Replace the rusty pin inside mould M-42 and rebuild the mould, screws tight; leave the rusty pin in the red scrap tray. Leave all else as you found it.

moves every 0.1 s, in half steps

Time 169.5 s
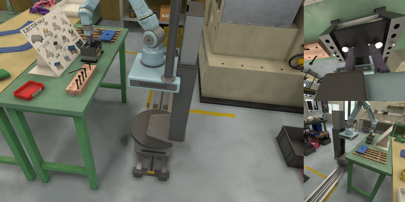C540 R402672602500600500514500599033e458560606

R500516500
R500510500500500500511
R501504496
R500502494
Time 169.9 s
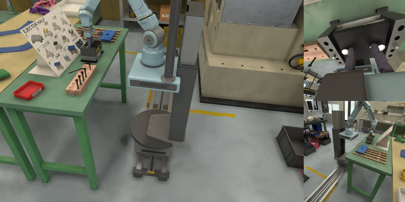C540 R402674601500600500514500599041e456561606

hold
hold
R500502500
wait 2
R500504500500502500505
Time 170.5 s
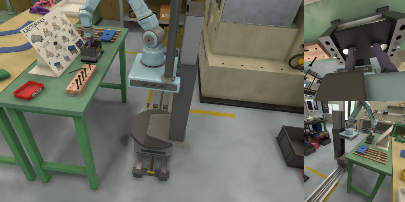C540 R402674601500600500514500599042e456561605

hold
hold
R500504500
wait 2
R500502500
R500500500
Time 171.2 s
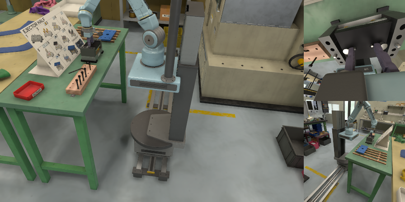C540 R402674601500600500514500599043e456561605

R500496500
R500494500500500500500
R500494500
R500492500
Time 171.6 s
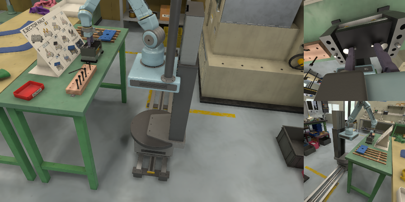C540 R402673601500600499514501599044e457561605

hold
hold
R500492500
R500488500
